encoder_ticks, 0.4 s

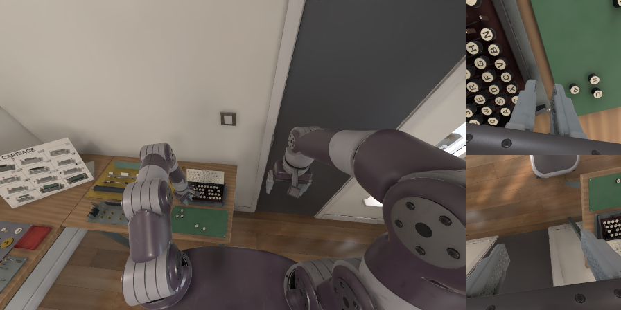R joints -11 -6 9 123 0 55 11, 322 -139 442, 0 0 -100, 0 100 0, 94. L joints 17 60 26 81 2 13 43, 437 304 54, 0 -1 -100, -89 46 0, 22. Torso joints 864. Base. Camera 21 8 931, 67 6 -74, 9 -100 0
1926,1977,2148,3447,2048,2669,2170,94,2245,2735,2341,2966,2071,2201,2539,22,864,0,0,2048

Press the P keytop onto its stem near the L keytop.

1926,1978,2148,3446,2048,2669,2170,94,2307,2738,2376,2998,2079,2128,3011,22,864,0,0,2048
